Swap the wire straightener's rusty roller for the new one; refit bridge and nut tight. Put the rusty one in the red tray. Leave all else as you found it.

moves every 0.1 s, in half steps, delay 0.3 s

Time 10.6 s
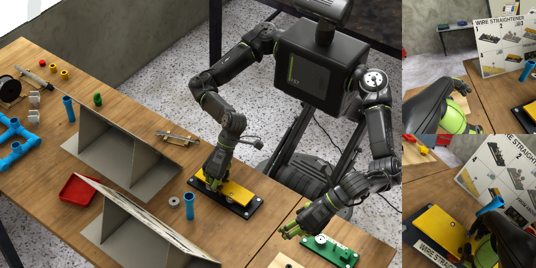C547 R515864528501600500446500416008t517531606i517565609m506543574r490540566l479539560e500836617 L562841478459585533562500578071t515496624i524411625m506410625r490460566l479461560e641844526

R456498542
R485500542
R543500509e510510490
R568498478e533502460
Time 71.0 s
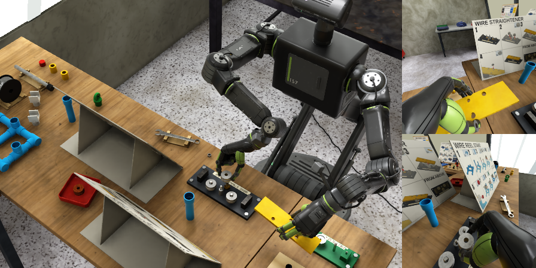C547 R517857535475583450411500545019t516523624i515568625m506545563r490543556l478542551e509806608 L559842478458585533563500578051t515485624i524420626m506419626r490457556l478459551e638844526

R501498504
hold
R499500504
R499502504500500502500
R499506504502500502500
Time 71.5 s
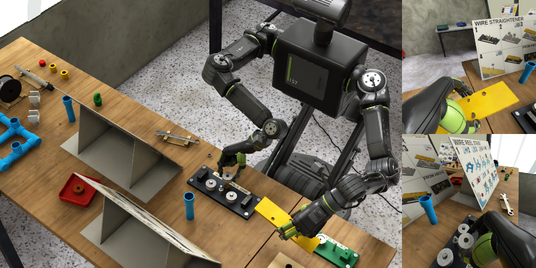C547 R517858535475583450411500545019t516523624i515568625m506545563r490543556l478542551e509806608 L559842478458585533563500578051t515485624i524420626m506419626r490457556l478459551e638844526

R499508504502500502500
R499508504502500502500
R499508504
R499506504
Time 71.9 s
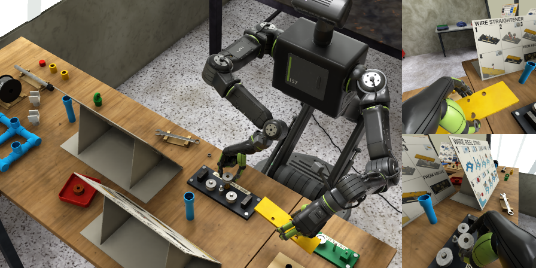C547 R517859535474583451411499545019t516523624i515568625m506545563r490543556l478542551e510807607 L559842478458585533563500578051t515485624i524420626m506419626r490457556l478459551e638844526

R499506504
R502508502
R502508502
R499508504
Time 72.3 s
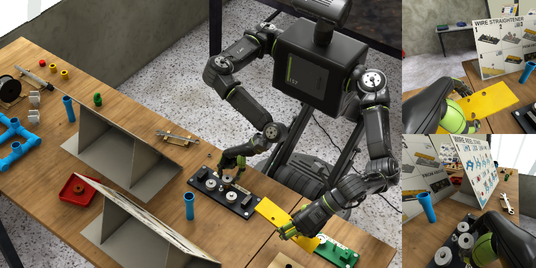C547 R517862536473583451411498545019t516523624i515568625m506545563r490543556l478542551e510808607 L559842478458585533563500578051t515485624i524420626m506419626r490457556l478459551e638844526

R499508504
R499508504
R502506502
R502506502
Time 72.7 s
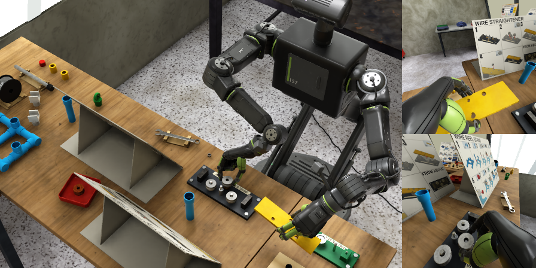C547 R517864536473583451411498545019t516523624i515568625m506545563r490543556l478542551e510810607 L559842478458585533563500578051t515485624i524420626m506419626r490457556l478459551e638844526

R499506504
R499504504
R499502504
hold
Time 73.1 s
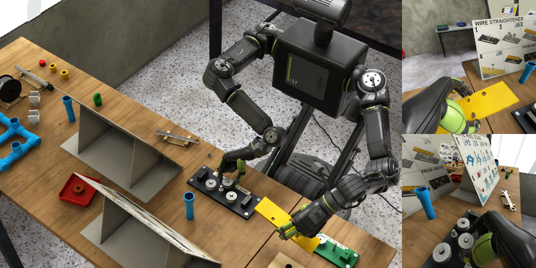C547 R517866535473583451411498545019t516523624i515568625m506545563r490543556l478542551e510811606 L559842478458585533563500578051t515485624i524420626m506419626r490457556l478459551e638844526

R499500504
R499500504
R499502504
hold
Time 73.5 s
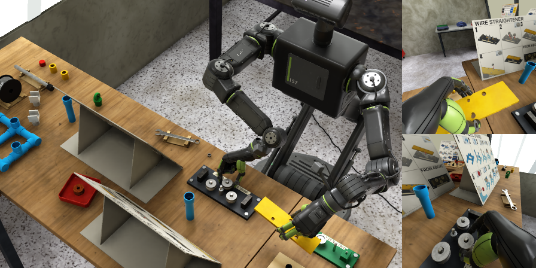C547 R517867536473583451411498545019t516523624i515568625m506545563r490543556l478542551e510811606 L559842478458585533563500578051t515485624i524420626m506419626r490457556l478459551e638844526

R500502502
R500504502
hold
R500498502
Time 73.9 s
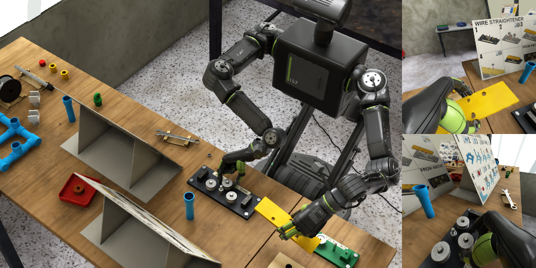C547 R517868536473583451411498545019t516523624i515568625m506545563r490543556l478542551e510811606 L559841478458585533563500578051t515485624i524420626m506419626r490457556l478459551e638844526

hold
hold
hold
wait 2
Rt500512497i502488497
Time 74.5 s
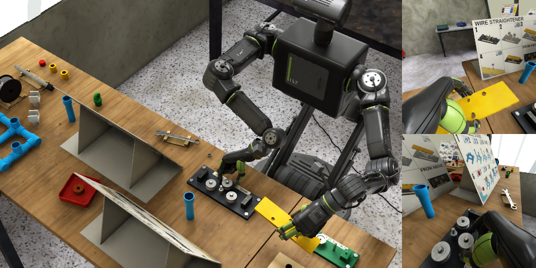C547 R517867536473583451411498545019t516523624i515568625m506545563r490543556l478542551e510811606 L559842478458585533563500578051t515485624i524420626m506419626r490457556l478459551e637844526

Rt500505499i501495499
Rt500499500i500501500
Rt500497500i500503500
Rt500495500i500504500
Rt500492500i500509500m500499504r500500503l501498502
Rt500495500i500507500m500500506r500499504l501498503
Rt499498500m500500506r500498507l501498506
Rm500500506l500499505
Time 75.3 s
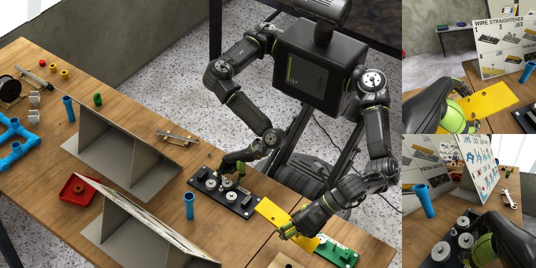C547 R517868535473583451411498545027t516518624i515574626m506545564r490543556l478541551e510811606 L559842478458585533563500578051t515485624i524420626m506419626r490457556l478459551e638844526

Rm500499505r500501503l500499503
Rm500499504r500500502l500500502
R501490504r500500502
R501480504l500500502
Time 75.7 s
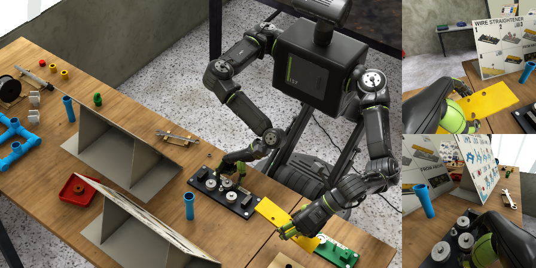C547 R517868535473583451411498545031t515515624i515578625m506544572r490541563l479539557e510811606 L559842478458585533563500578051t515485624i524420626m506419626r490457556l478459551e638844526

R499468504
R499462504r500499501
R499462506504494501500
R496466509508486502500 L499496504
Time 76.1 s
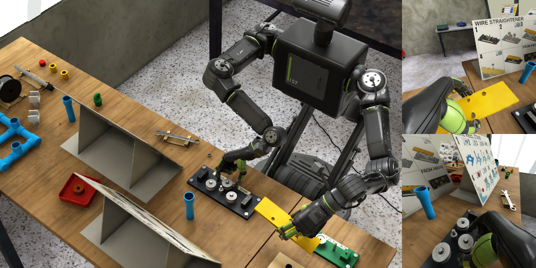C547 R517864536473583451411498545031t515515624i515578625m506544574r490541565l478539559e510809607 L559842478458585533563500578051t515485624i524420626m506419626r490457556l478459551e638844526

R493472515510478502500 L491496512498500498500
R491478523512474501500 L482494525497500495500
R487484532514472501500 L471492537497500495500
R484488537516470501500 L465492546497500495500
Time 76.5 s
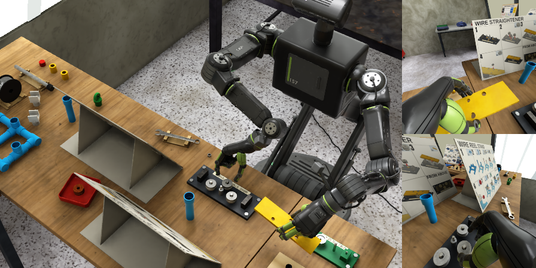C547 R516857537477585453407495536031t515515624i515578625m506544574r490540566l478539560e507804610 L558842478459585533563500578051t515485624i524420626m506419626r490457556l478459551e637844526

R481490539516470501500 L460494553497500495500
R483492539516468501500 L454496560497500495500
R483496541518468502500 L447496566497498495500
R482498543518468502500 L440496575497500493500
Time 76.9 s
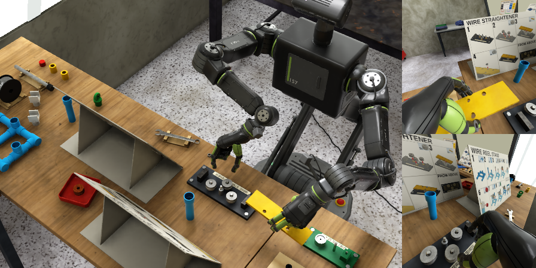C547 R513855544486590459401491513031t515515624i515578625m506544574r490540566l478539560e499800619 L551841487462587531563500578051t515485624i524420626m506419626r490457556l478459551e634845527

R482500543516468501500 L435498582495500493500
R480502543516468501500 L430500585495500493500
R480506543518470502500 L431504583495500493500
R483508541518468502500 L435508582495500493500
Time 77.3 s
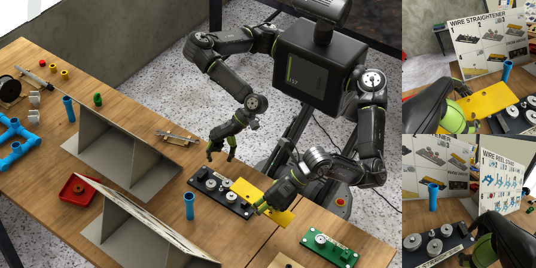C547 R509855555494595470402489484031t515515624i515578625m506544574r490540566l478539560e491797630 L536842505466590528562499579051t515485624i524420626m506419626r490457556l478459551e625847528

R485510540516468501500 L442512575497500495500
R483512539516470501500 L449514566497500495500
R484516535516470501500 L455518556497500495500
R489518532514472501500 L463522545497498495500
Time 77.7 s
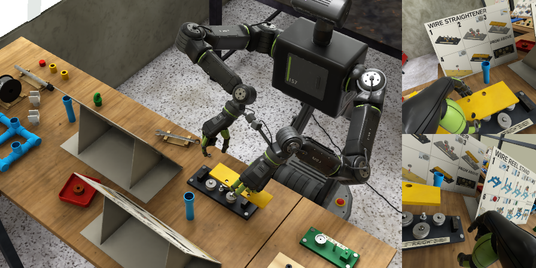C547 R506857563498598481408491463031t515515624i515578625m506544574r490540566l478539560e485797642 L523844519470592526562498579051t515485624i524420626m506419626r490457556l478459551e613847532

R492518527512476501500 L476530534497498495500
R493518521512478501500 L487532522
R495518513510482502500 L496526509
R498516510508486502500 L502520502
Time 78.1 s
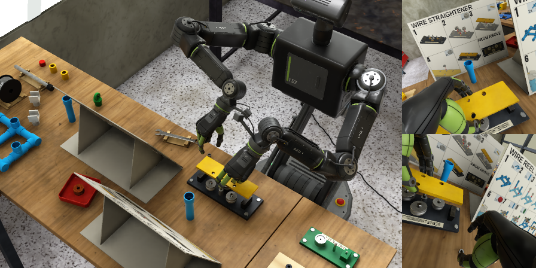C547 R502862571500600493419496442031t515515624i515578625m506544574r490540566l478539560e482799651 L515851530474594523561497580051t515485624i524420626m506419626r490457556l478459551e606848536

R501514506506488501500 L504512501
R502512502504492501500
R502506502502496500500
hold
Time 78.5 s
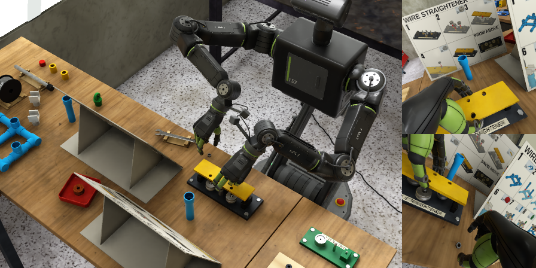C547 R502866573500600499426499433031t515515624i515578625m506544574r490540566l478539560e480801654 L514856531474594523561497579051t515485624i524420626m506419626r490457556l478459551e606852537

R502498500
hold
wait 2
L502496498
L505496497
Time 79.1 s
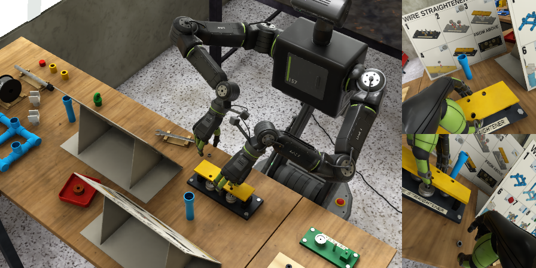C547 R502867573500600500426499432031t515515624i515578625m506544574r490540566l478539560e480801654 L514856530474594523561497579051t515485624i524420626m506419626r490457556l478459551e606852537

R502498498
hold
hold
hold
Ri500501500
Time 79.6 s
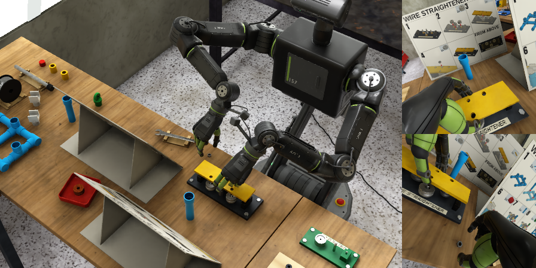C547 R502867572500600500426499432031t515515624i515578625m506544574r490540566l478539560e480801653 L514856530474594523561497579051t515485624i524420626m506419626r490457556l478459551e607852537

Rt500495501i500506501
Rt500486501i500516501
Rt500478500i500522499
Rt500478498i500520497
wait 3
